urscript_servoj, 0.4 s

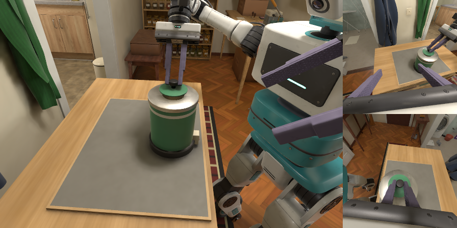R joints 125 72 -98 124 -62 70 -7, 400 -175 1098, 28 50 -82, 87 -48 0, 27. L joints 98 63 -40 135 104 -86 -133, 366 144 1209, 60 -49 -63, -57 -82 9, 128. Torso joints 335. Camera 623 327 1380, -32 -74 -59, -92 38 2
servoj([2.1892, 1.2525, -1.7104, 2.1647, -1.0885, 1.2178, -0.1153]) # right
rq_move(202) # right
servoj([1.7136, 1.1060, -0.6939, 2.3598, 1.8075, -1.5071, -2.3213]) # left
rq_move(0) # left
set_torso([0.335])

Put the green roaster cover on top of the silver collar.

servoj([2.1587, 1.2790, -1.7213, 2.1745, -1.0895, 1.2033, -0.1352]) # right
rq_move(255) # right
servoj([1.7129, 1.1074, -0.6932, 2.3603, 1.8080, -1.5064, -2.3221]) # left
